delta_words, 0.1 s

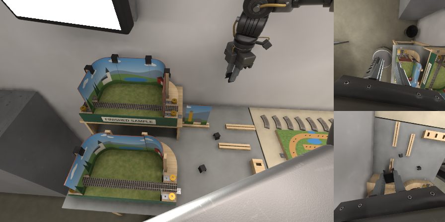R 259 426 514, 0 100 0, 30 0 -95, 23. L -472 271 51, 0 100 0, 26 0 97, 31. Base. Head -20 52. Camera 769, 0 79 62, 100 0 0

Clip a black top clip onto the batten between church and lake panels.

R left 14 down 39 near 21 tipaway 0 close 23 L left 1 near 1
